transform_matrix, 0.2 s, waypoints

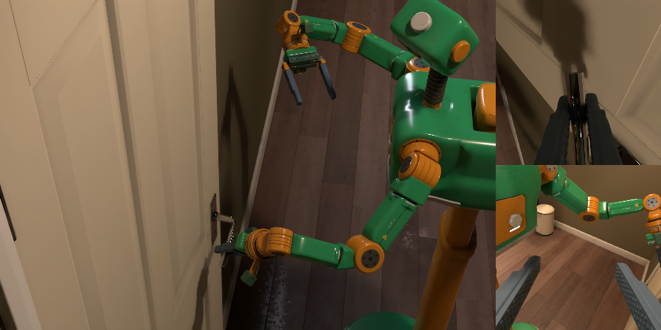R 329 -56 1194, -42 83 -36, 88 47 5, 80. L 498 295 979, 62 -37 -70, 78 20 59, 16. Camera 264 1425 2364, 11 -71 -69, -99 -16 1
right matrix: -0.206 0.882 -0.424 0.329 0.295 0.470 0.832 -0.056 0.933 0.047 -0.357 1.194; gripper: 0.080
left matrix: 0.078 0.784 0.616 0.498 0.908 0.200 -0.369 0.295 -0.412 0.588 -0.696 0.979; gripper: 0.016

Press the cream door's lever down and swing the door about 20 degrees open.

right matrix: -0.208 0.882 -0.422 0.329 0.297 0.468 0.832 -0.056 0.932 0.048 -0.359 1.194
left matrix: 0.138 0.785 0.604 0.463 0.949 0.070 -0.309 0.308 -0.284 0.615 -0.735 0.986; gripper: 0.000
